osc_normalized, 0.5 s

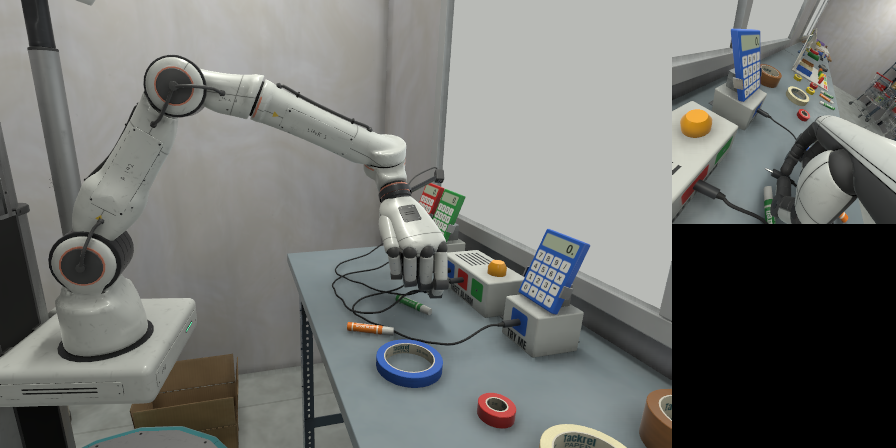R 699 -30 48, 12 1 -99, 16 -99 1, 0, tips 25 54 153, 26 79 156, 9 64 89, -14 61 80, -31 59 72. Base. Camera 493 -757 401, 4 96 -27, 100 -4 0

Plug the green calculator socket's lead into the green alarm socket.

[-0.001, -0.001, 0.007, 0.000, 0.000, 0.000, 1.00, 0.000, 0.000, 0.000, 0.000, 0.000, 0.000, 0.000, 0.000, 0.000, 0.000, 0.000, 0.000, 0.000, 0.000, 0.000, 0.000, 0.000, 0.000]
